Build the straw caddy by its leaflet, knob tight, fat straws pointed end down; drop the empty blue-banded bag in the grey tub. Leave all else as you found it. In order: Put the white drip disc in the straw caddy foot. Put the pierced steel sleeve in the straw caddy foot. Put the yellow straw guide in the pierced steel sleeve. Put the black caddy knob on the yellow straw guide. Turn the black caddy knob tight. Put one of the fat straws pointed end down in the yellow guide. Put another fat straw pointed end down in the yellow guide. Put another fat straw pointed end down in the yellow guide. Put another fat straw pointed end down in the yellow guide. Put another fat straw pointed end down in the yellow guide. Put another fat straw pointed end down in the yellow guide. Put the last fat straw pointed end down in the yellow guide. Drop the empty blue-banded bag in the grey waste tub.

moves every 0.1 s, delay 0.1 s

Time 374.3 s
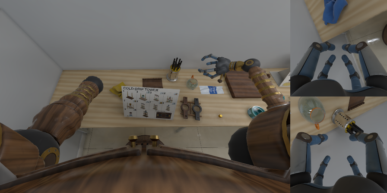C563 R623681405448568553465427559100t500440679i560500679m500560678r441500679e657623263 L348690274468587536592519535038t500529679i529500679m500471679r471500679e429636332

R536520481484518481500
R534523482485519480500
R531527484485520480500
R527530486487520480500
R523534488488520479500
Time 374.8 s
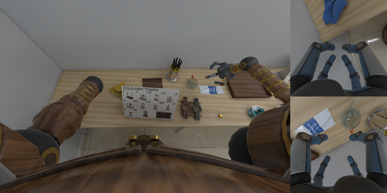C563 R645694394495592539472461588100t500440679i560500679m500560678r440500679e665607266 L348690274468587536592519535038t500529679i529500679m500471679r471500679e429636333

R519533490490519480500e489507535
R514530492492517483500e487509534
R510523493494513487500
R505515495496508491500
R501507497498504495500
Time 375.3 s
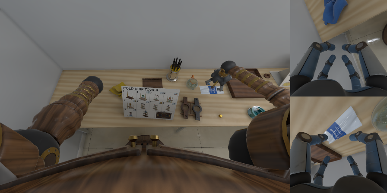C563 R658711388534592519494482598100t500440679i560500679m500560678r440500679e660610280 L348690274468587536592519535038t500529679i529500679m500471679r471500679e429636332

hold
hold
hold
hold
R499499499
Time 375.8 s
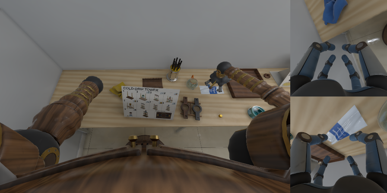C563 R659713388539591516496484599100t500440679i560500679m500560678r440500679e659611283 L348690274468587536592519535038t500529679i529500679m500471679r471500679e429636332

hold
hold
R501502499499500502500
R503507499498500505500
R506513500496500509500
R509519501494500513500
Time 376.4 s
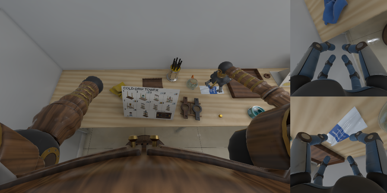C563 R660716388534593514497486599100t500440679i560500679m500560678r440500679e658612283 L348690274468587536592519535038t500529679i529500679m500471679r471500679e429636332

R512524501493500517500
R513528501493501519500
R511527501494501517500
R507524501496500512500e482511525
R503520500498500506500e485508519
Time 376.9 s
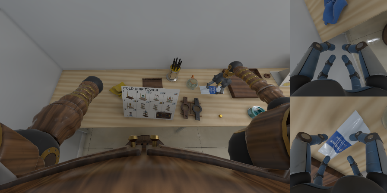C563 R665731388503600500500500600100t500440679i560500679m500560678r440500679e651618291 L348690274468587536592519535038t500529679i529500679m500471679r471500679e429636332

R501515499500500502500e489507511
R499511498
R499508498
R500504499
hold
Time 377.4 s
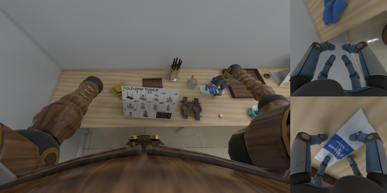C563 R666739388499600500500500600100t500440679i560500679m500560678r441500678e646622297 L348690274468587536592519535038t500529679i529500679m500471679r471500679e429637332

hold
Rm499500501
Rr498500501
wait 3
Rt500505500i496500500m500495500r504500500
Rr505500500
Rt500505500i496500500m500495500
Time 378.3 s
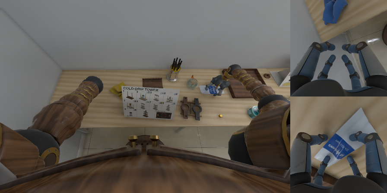C563 R666739389500600500500500600096t500442679i558500678m500558679r442500679e647622297 L348690274468587536592519535038t500529679i529500679m500471679r471500679e429636332

Rt500505500i496500500m500495500r505500500
Rt500505500i496500500m500495500r505500500
Rt500505500i496500500m500495500
Rt500505500i496500500m500495500r504500500
Rt500505500i496500500m500495500r504500500
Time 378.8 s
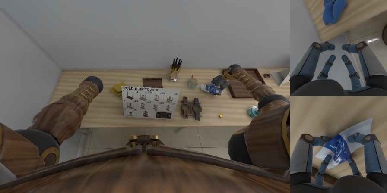C563 R666739389500600500500500600083t500450679i552500678m500553679r449500678e647622297 L348690274468587536592519535038t500529679i529500679m500471679r471500679e429636332

Rt500505500i496500501m500495500r504500501
Rt500505500i496500501m500495500r504500501
Rt500505500i496500500m500495500r504500500
Rt500505500i494500500m500495500r505500500
Rt500505500i494500500m500495500r505500500
